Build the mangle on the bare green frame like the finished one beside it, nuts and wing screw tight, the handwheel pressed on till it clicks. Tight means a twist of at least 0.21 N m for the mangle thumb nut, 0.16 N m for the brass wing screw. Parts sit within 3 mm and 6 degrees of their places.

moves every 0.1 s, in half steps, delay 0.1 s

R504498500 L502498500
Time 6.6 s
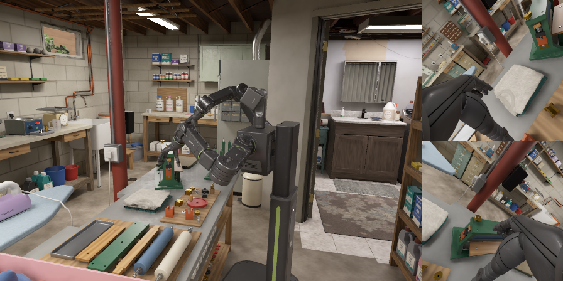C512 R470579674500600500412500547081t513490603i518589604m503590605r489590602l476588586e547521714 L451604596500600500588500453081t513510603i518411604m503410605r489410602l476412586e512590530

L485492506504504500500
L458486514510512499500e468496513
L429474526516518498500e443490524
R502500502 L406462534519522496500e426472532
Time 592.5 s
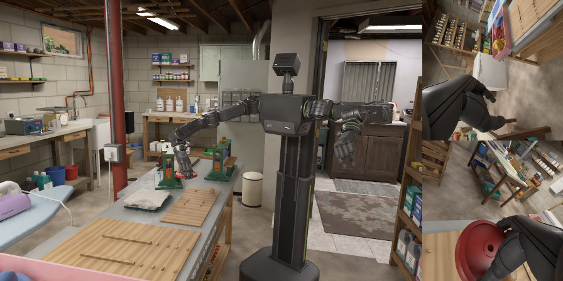C512 R470619600500600500544500410081t513479599i518596600m504595602r490591602l477587586e500559678 L616571491519586453590504544017t512481605i513440605m505463562r492466555l482467550e685535570

B498499500
Rt497514504i498483505m501492502r501493502 B492497500
B483493500
B473490500
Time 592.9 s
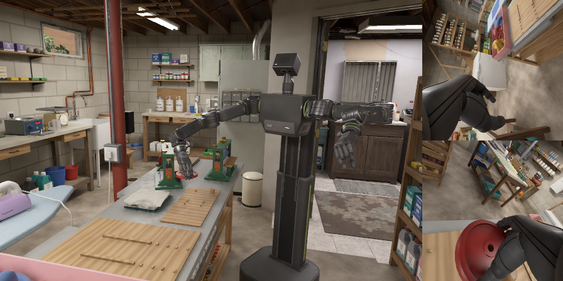C512 R470619601500600501544501410081t513479599i518596600m504595602r490591602l477587586e501559680 L616572492519587454590504544017t512481605i513440605m505463562r492466555l482467550e686535571

B465487499
B458484499
B451481500
B446479500
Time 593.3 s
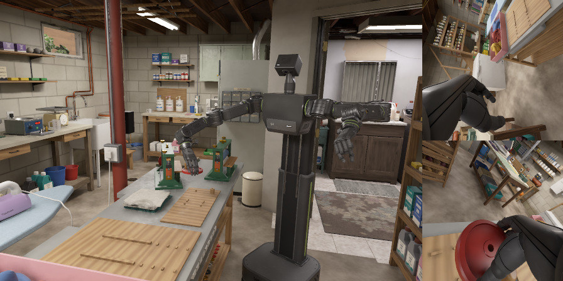C512 R477619619500600500544500410081t513479599i517596600m504595602r490591602l477587586e506559695 L624571509518586453590504544017t512481605i513440605m505463562r492466555l482467550e692535586

B442477499
Rt497513504 B439476499
B437476499
B436476499
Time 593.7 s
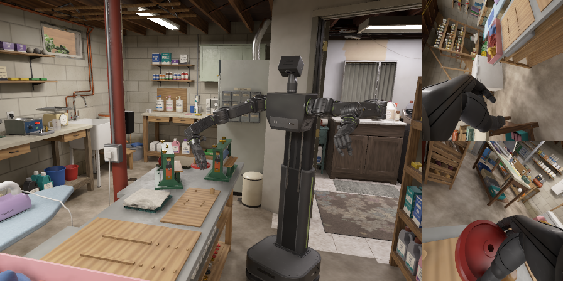C512 R488619644500600500543500410081t513479598i517596600m504595602r490591602l477587586e517559719 L634571534518586453590504543017t512481605i513440605m505463562r492466555l482467550e702535610

B437476500
B440476500
B444478499
B449480499
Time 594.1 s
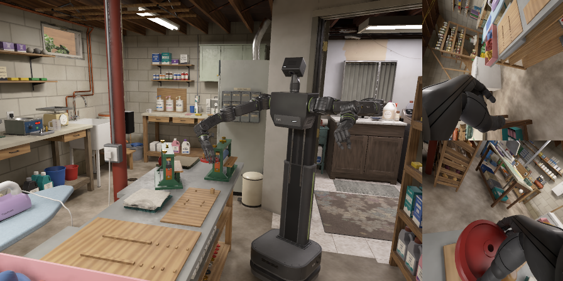C512 R500618672500600500543500410081t513479598i517596600m504595602r490591602l477587586e529559746 L646571561518586453590504543017t512481605i513440605m505463562r492466555l482467550e714534637

B454482500
B461485500
B469488499
B478492499
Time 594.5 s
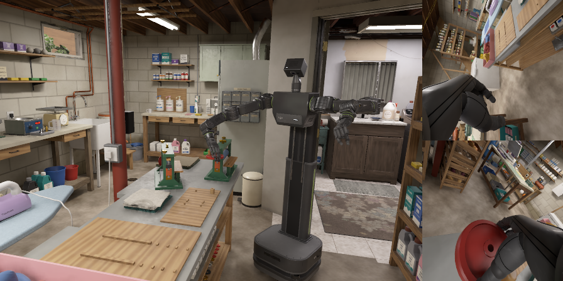C512 R508618691500600500543500410081t513479598i517596600m504595602r490591602l477587586e538559766 L653570581518586453590504543017t512481605i513440605m505463562r492466555l482467550e722534657

B486495500
hold
hold
hold
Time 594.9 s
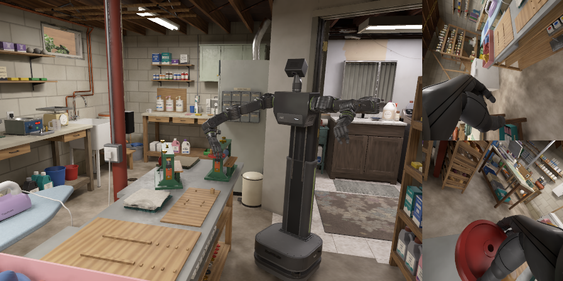C512 R510619696500600500543500410081t513479598i517596600m504595602r490591602l477587586e541559772 L655571585518586453590504543017t512481605i513440605m505463562r492466555l482467550e724534663

hold
hold
hold
hold
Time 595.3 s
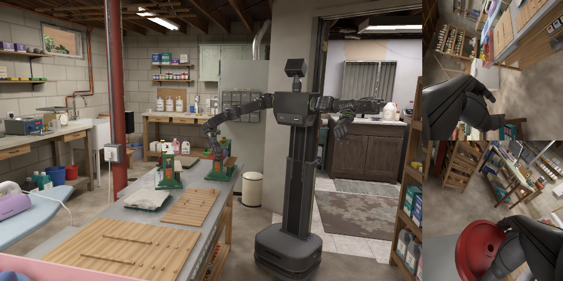C512 R510619695500600500543500410081t513479598i517596600m504595602r490591602l477587586e541559773 L655571585518586453590504543017t512481605i513440605m505463562r492466555l482467550e725535664

hold
R500494504500500502500t497512504i499482506m500491502r502492502
R500472514498500516500
R501446528495498530500
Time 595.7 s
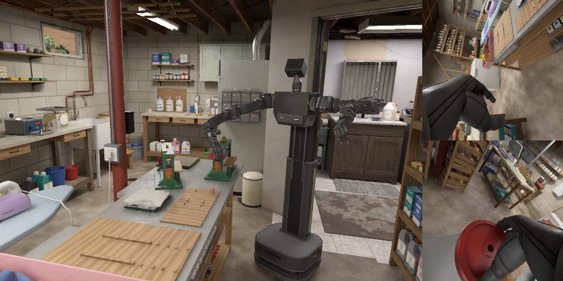C512 R510618695499600501543501410081t513479598i518596601m503594603r490591602l477587586e541559773 L655571584518586453590504543017t512481605i513440605m505463562r492466555l482467550e725534663

R501422546491496547500
R499412560488492557500i498484505m501493501r501494501
R497412568487486563500
R496418572489480565500
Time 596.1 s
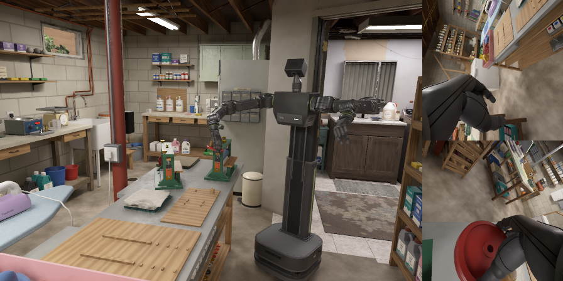C512 R508607702473596496544508411081t513478598i518596601m503594603r490590602l477587586e534552790 L655571585518586453590504543017t512481605i513440605m505463562r492466555l482467550e725535664

R492426576491476565500
R489434579493472566500e501458603
R487442585497468566500e508468597
R484450589501466564500
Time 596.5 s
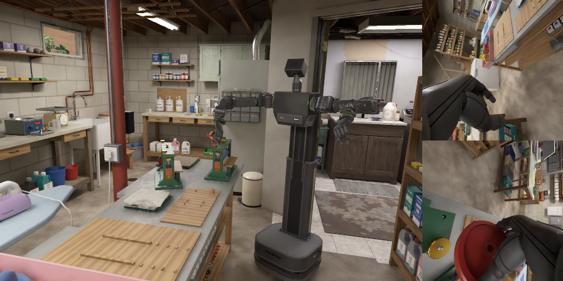C512 R505595713441579485550521416081t513478598i518596601m503594603r490590602l477587586e532544808 L655571585518586453590504543017t512481605i513440605m505463562r492466555l482467550e725534663

R482456591507464563500
R482462591511462562500
R482468591516460560500
R482474591520460556500
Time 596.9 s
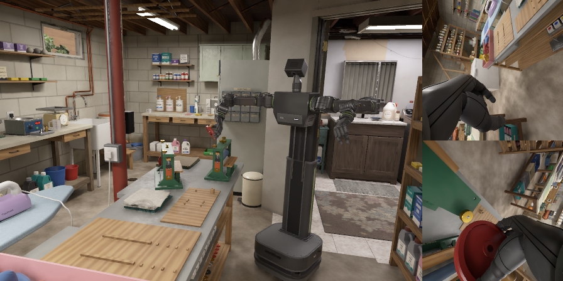C512 R501587727421555473555543428081t513478598i518596601m503594603r490590602l477587586e535541825 L655571585518586453590504543017t512481605i513440605m505463562r492466555l482467550e725535663

R484478593524460555500
R484478593526460555500
R488480593530460554500
R490484593533462552500
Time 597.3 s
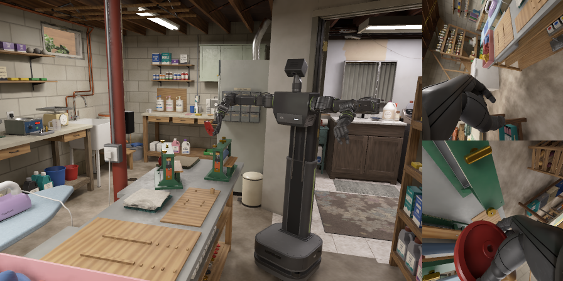C512 R498583742415533459551568448081t514478598i518596601m503594603r490590602l477587586e541540839 L655571585518586453590504543017t512481605i513440605m505463562r492466555l482467550e725535663

R492486592537464550500
R494488592541464551500 L502498502
R498490590543466549500
R500492591545468549500r501493502
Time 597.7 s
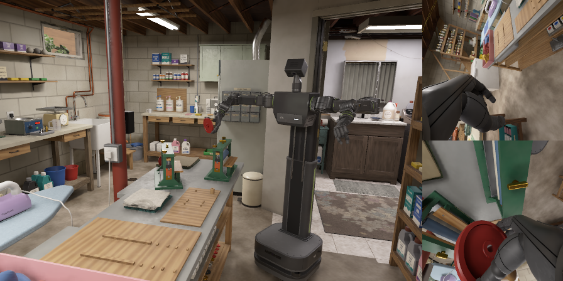C512 R497580754417520449539587470081t513478598i518596601m503594603r490590602l477587586e549540851 L655571585518586453590504543017t512481605i513440605m505463562r492466555l482467550e725535663

R504494591547470547500
R508494591549470546500
R514498592552472544500e561498553
R520500595554474544500e565498551
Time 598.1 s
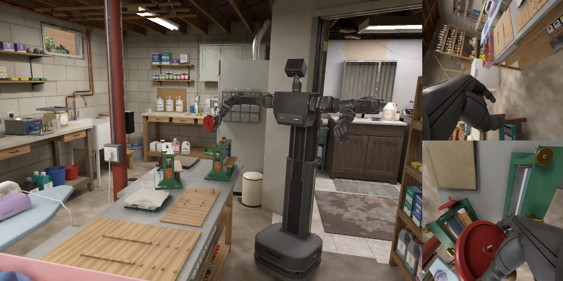C512 R497579768422513438516599500081t513478598i518596601m503594603r490590602l477587586e558540860 L655571585518586453590504543017t512481605i513440605m505463562r492466555l482467550e725535663

R526504595556476542500e569494550
R534508598556478540500e577490549
R545516603558478537500e586484545
R558528611559480531500e594464544
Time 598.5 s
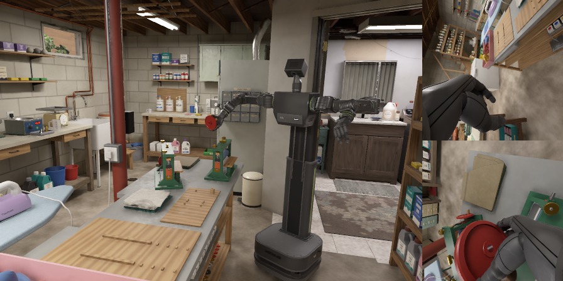C512 R501580783429515431490595530081t513478598i517596601m503594603r490590602l477587586e570539869 L655570585518586453590504543017t512481605i513440605m505463562r492466555l482467550e724535663

R573546610555484516500e587436534
R583564608544488501500e569404516
R586584594524490482500e548398501
R586600580504494464500e525414491
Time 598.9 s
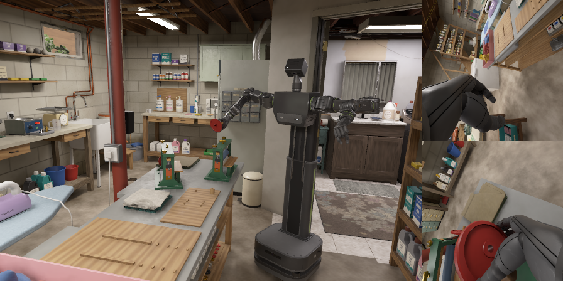C512 R513589803434529431476578557081t513478598i517596601m503594603r490590602l477587586e584530875 L655571585518586453590504543017t512481605i513440605m505463562r492466555l482467550e724534663

R578608563483496452500e498430482
R567612550470498444500e472452477
R556610538462498442500e445468470
R545604529456498443500
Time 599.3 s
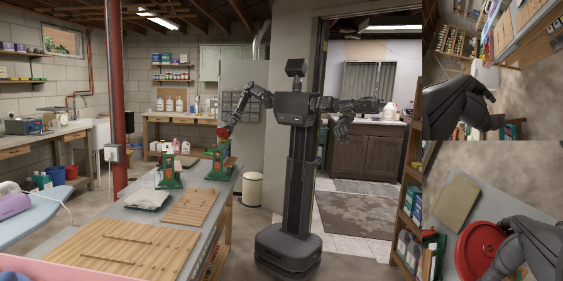C512 R526607812445539426495587549081t513478598i517596601m503594603r490590602l477587586e586518873 L655571585518586453590504543017t512481605i513440605m505463562r492466555l482467550e724534663

R536598522454496445500
R529594515450496446500
R525592511449496448500
R523592509447496448500
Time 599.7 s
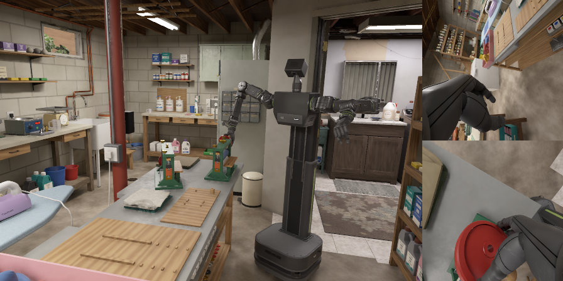C512 R531621815456534417519594528081t513478598i517596601m503594603r490590602l477587586e571518866 L655571585518586453590504543017t512481605i513440605m505463562r492466555l482467550e724535663

R523590507447494448500
R523588507447494450500
R520584504449492452500m502492501r501492502
R516578502452492457500
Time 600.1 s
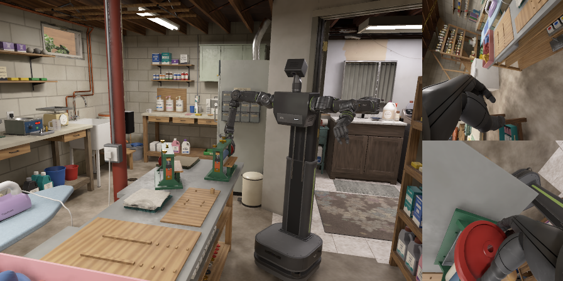C512 R535638816468517407549587498081t513478598i517596601m503594603r490590602l477587586e557534859 L655571585518586453590504543017t512481605i513440605m505463562r492466555l482467550e724535663

R512564499460494463500
R510550499469496470500
R508530499480498482500
R506514501489498491500
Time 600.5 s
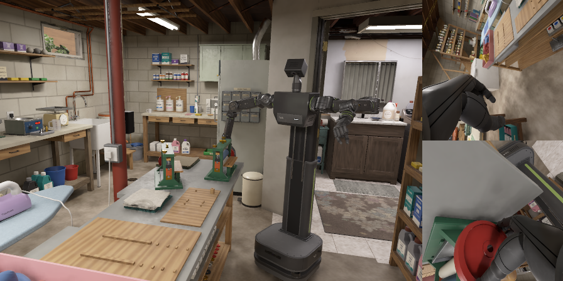C512 R537647816473503404565574484081t514478598i518596601m504594603r490590602l477587586e553555853 L655571585518586453590504543017t512481605i513440605m505463562r492466555l482467550e724535663

R502504500
hold
hold
hold
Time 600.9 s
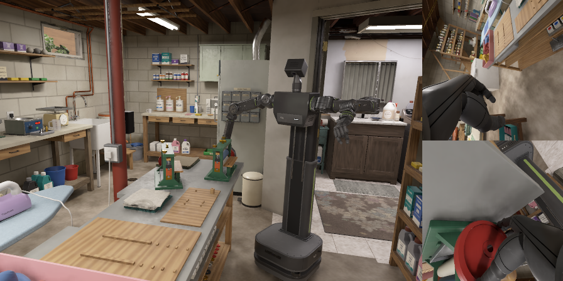C512 R537649816473499404568571481081t514478598i518596601m504594603r490590603l477587586e553560851 L655571585518586453590504543017t512481605i513440605m505463562r492466555l482467550e724535663

R502498496
R503498492502500500500
R503498490
R501498490
R501498490502502500500
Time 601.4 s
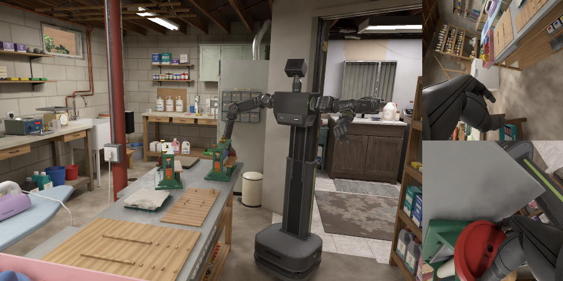C512 R537649815473500404568571481081t514478598i518596601m504594603r490590603l477587586e553559851 L655571585518586453590504543017t512481605i513440605m505463562r492466555l482467550e724535663

R501498490504502500500
R501498488
R501498490t495514504m501493501r501492502
R501498488
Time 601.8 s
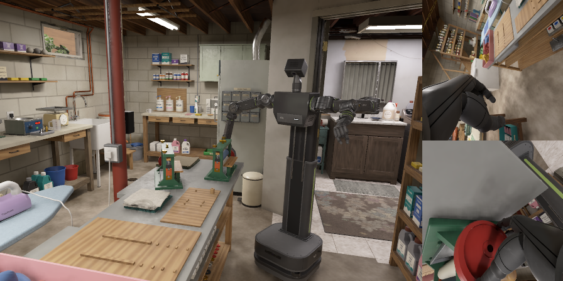C512 R537649813473502404568571482081t514478598i518596601m504594603r490590603l477587586e553558852 L655571585518586453590504543017t512481605i513440605m505463562r492466555l482467550e724535663

R499498490
R499498490
R499498490
hold
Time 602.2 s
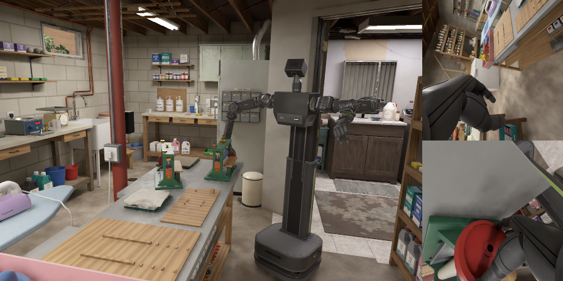C512 R537649811473502404568571482081t514479598i518596601m504594603r490590602l477587586e553558851 L655571585518586453590504543017t512481605i513440605m505463562r492466555l482467550e724535663

R500498496
hold
hold
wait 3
R502500498
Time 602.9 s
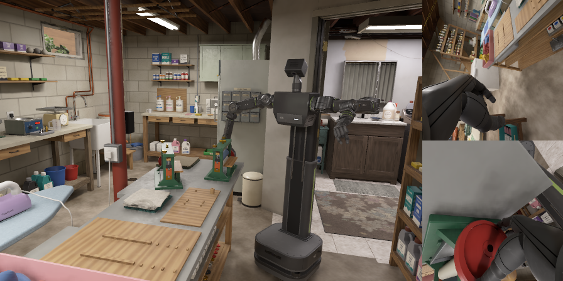C512 R537649810473502404568571482081t514479598i518596601m504594603r490590602l477587586e552558851 L655571585518586453590504543017t512481605i513440605m505463562r492466555l482467550e724535663

hold
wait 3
R501498494
R499498488
R498498484
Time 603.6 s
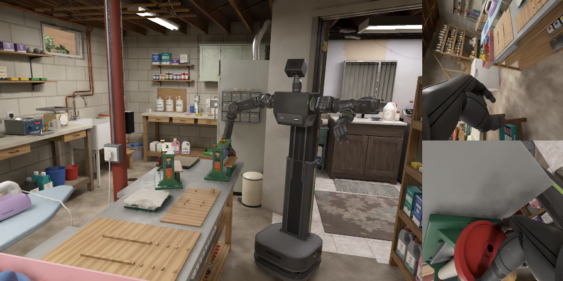C512 R536649810473502404568571482081t514479598i518596601m504594603r490590602l477587586e552558851 L655571585518586453590504543017t512481605i513440605m505463562r492466555l482467550e724535663

R498498484i499484505m501492502
R498500484
R498500482
R496498477
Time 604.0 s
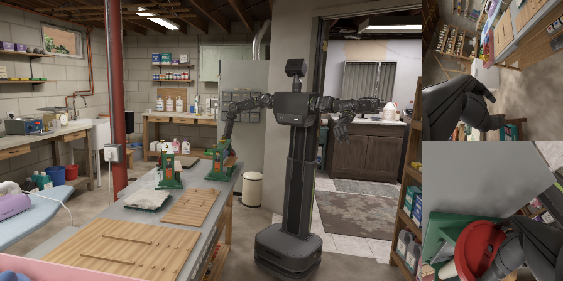C512 R536649808472502404568571482081t514478598i518596601m504594603r490590602l477587586e552558851 L655570585518586453590504543017t512481605i513440605m505463562r492466555l482467550e724535663

R495498475
R495498471
R493498469t500522506i499485504m500495500r499497501
R493498469
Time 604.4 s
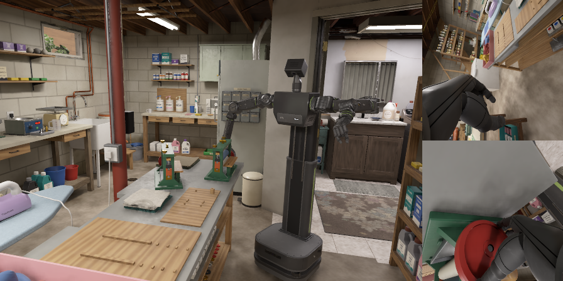C512 R536649808472502404568571482081t513478598i518596601m504594603r490590602l477587586e552558851 L655570586518586453590505543017t512481605i513440605m505463562r492466555l482467550e724535663

hold
R497500472500498498500
R497500472500498498500
hold
hold
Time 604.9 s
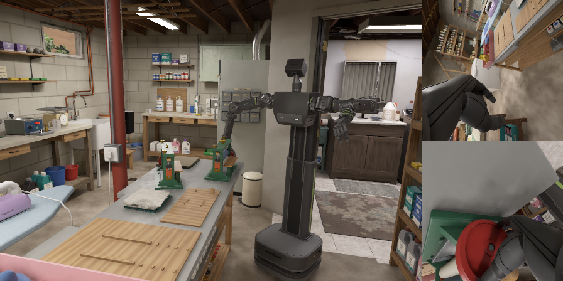C512 R536649807472501404568571481081t514479598i518597600m503595602r489591602l477587586e552558851 L655570586518586453590505543017t512481605i513440605m505463562r492466555l482467550e724535663

R498500478
R500500482
R501502488
R503502494
R504500500
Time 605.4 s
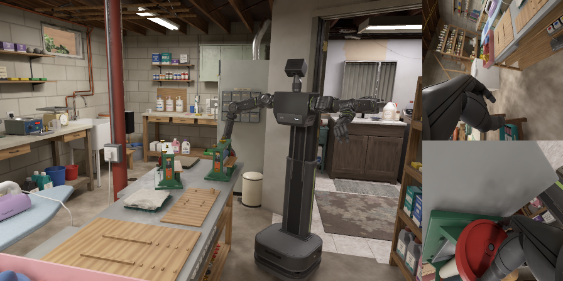C512 R536649807472501404568571481081t514479598i518597600m503595602r489591602l477587586e552558851 L655570586518586453590504543017t512481605i513440605m505463562r492466555l482467550e724535663

R506500505
R507500509
R507502513
R507502513
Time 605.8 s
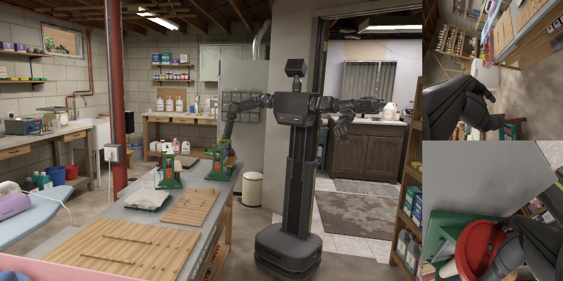C512 R536649808472501404568571481081t514480598i518597600m503595602r489591602l477587586e552558851 L655571585518586453590504543017t512481605i513440605m505463562r492466555l482467550e724535663

hold
hold
hold
R502498504500500500500 B500500500
hold
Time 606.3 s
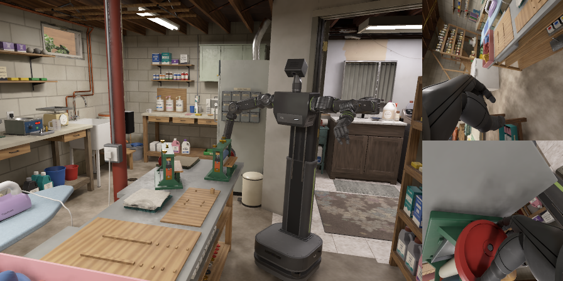C512 R536649808472501404568571481081t514480599i518597600m503595602r489591602l477587586e552558851 L655571585518586453590504543017t512481605i513440605m505463562r492466555l482467550e725535663

hold
R502500502
R502498500500500500500t498519505i499483506m500492502r501494501
hold
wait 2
